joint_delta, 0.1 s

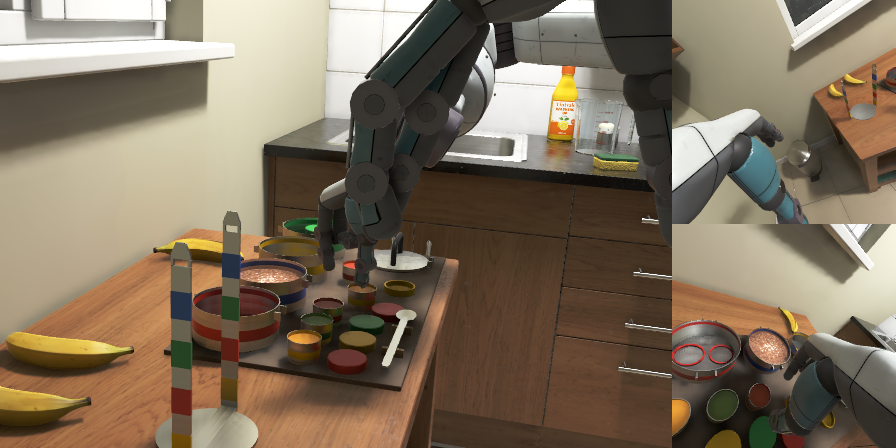R joints 121 47 -108 125 50 -98 129, 644 -197 93, 1 0 -100, 67 -74 0, 36, tips 21 19 153, 21 97 155, 9 54 92. L joints 109 106 -60 130 88 -70 28, 502 498 364, 0 0 -100, -100 0 0, 119, tips 22 14 152, 30 -130 154, 6 -130 154. Torso joints 392. Base. Camera 564 862 447, 9 -96 -26, -99 -10 5

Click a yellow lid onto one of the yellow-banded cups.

R484429526489552431590500t500500500i500500500m500500500 L500500500500500501500500 B500500500
